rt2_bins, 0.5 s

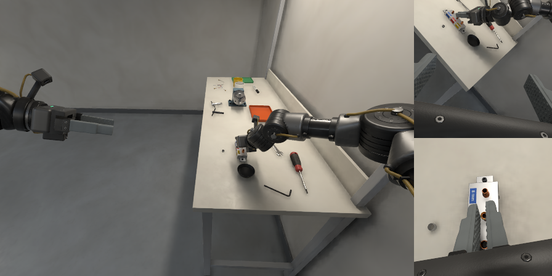R 748 -140 51, 71 12 -69, 17 -99 0, 9. L 475 259 314, 35 -85 -40, -79 -49 37, 110. Camera 137 3 543, 79 3 -61, 4 -100 0

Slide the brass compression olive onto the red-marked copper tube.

0 129 128 124 128 128 128 255 128 128 128 128 128 128 0
